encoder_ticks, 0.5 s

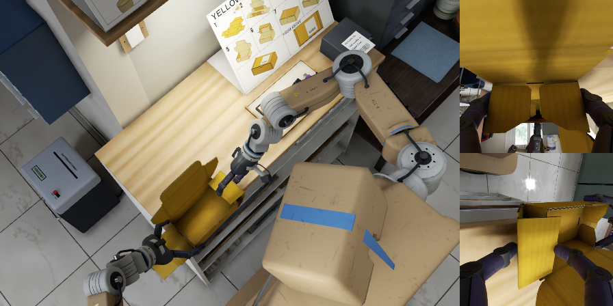R joints 82 29 -99 102 -42 -3 67, 392 -35 56, 8 59 -81, -5 81 58, 46, tips 0 -32 146, 0 31 147. L joints 49 45 -62 90 -55 14 -57, 388 136 22, 2 -79 -61, 100 3 0, 104, tips 0 60 146, 0 -61 147. Torso joints 481. Base. Camera -8 224 1347, 33 -24 -91, -69 -72 -6
2987,2377,920,3211,1565,2013,2809,46,0,-32,146,0,31,147,2600,2557,1346,3069,1424,2209,1403,104,0,60,146,0,-61,147,481,0,0,2048

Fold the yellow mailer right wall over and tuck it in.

2923,2433,948,3210,1666,2066,2731,38,0,-31,146,0,30,147,2601,2556,1346,3068,1423,2210,1403,86,0,52,147,0,-50,149,481,0,0,2048
